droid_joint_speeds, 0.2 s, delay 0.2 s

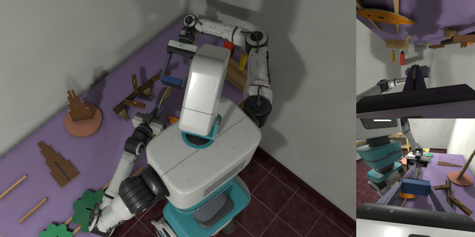R joints 88 48 -101 70 -27 93 87, 430 -173 193, -47 74 -48, 88 44 -18, 89. L joints 12 28 -50 124 -141 26 0, 386 -105 162, 43 -90 -12, 88 44 -17, 3. Torso joints 384. Base. Camera -269 353 1422, 38 -31 -87, -60 -80 2

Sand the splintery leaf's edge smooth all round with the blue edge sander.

[0.19, 0.14, 0.19, 0.74, -0.46, -0.09, -0.72, 0.38, 0.46, 0.13, -0.25, 0.11, -0.18, 0.40, -0.45, 1.00, 0.000, 0.000, 0.000, 0.00]
